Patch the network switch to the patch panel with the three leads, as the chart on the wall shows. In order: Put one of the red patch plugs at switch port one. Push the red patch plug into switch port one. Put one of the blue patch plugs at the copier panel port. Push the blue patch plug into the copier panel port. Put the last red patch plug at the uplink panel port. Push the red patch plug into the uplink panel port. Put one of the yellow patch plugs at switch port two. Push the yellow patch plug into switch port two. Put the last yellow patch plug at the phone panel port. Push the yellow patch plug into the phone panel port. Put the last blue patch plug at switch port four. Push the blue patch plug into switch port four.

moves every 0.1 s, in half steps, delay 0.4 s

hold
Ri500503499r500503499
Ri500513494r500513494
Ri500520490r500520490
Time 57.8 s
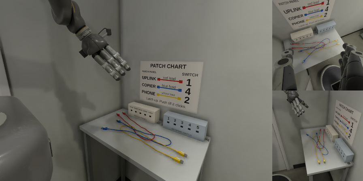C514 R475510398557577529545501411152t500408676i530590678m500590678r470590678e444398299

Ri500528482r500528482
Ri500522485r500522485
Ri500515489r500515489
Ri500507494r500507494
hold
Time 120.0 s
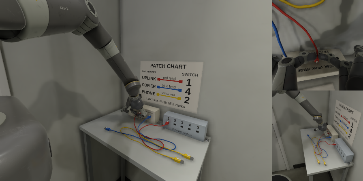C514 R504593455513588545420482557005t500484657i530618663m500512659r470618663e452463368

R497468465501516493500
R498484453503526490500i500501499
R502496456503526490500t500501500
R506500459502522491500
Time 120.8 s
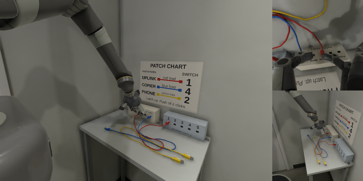C514 R504584444527586544430486570024t500475658i530623658m500523660r470624657e446450363

R538500435506536489500e438526502
R539502434505536491500e459520501
R536504434504536495500
R539502434502536497500
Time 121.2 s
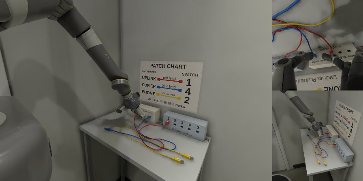C514 R507584433539583539444488582024t500475658i530623658m500523660r470624657e433452363

R539502434502536497500
R539502434503536500500
R538502435500536503500
R538502435501536506500
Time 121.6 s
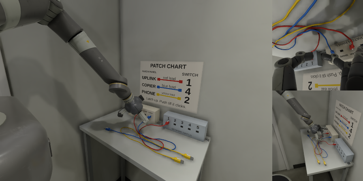C514 R516584419553580530468486594024t500475658i530623658m500523660r470624657e424455363

R538500435499534507500
R538500435498534509500
R536502437499536512500
R538504441497536513500
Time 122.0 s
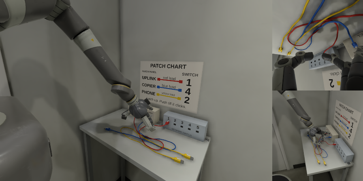C514 R525585404558580515496484599024t500475658i530623658m500523660r470624657e430452363

R538506448497534513500
R539516457495532514500
R547528466495532514500
R549536472495530514500
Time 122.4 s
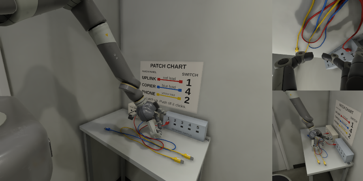C514 R533585389554584499523486596024t500475658i530623658m500523660r470624657e448445360

R541532484496524512500
R526522492498516509500
R510510497500508503500
hold
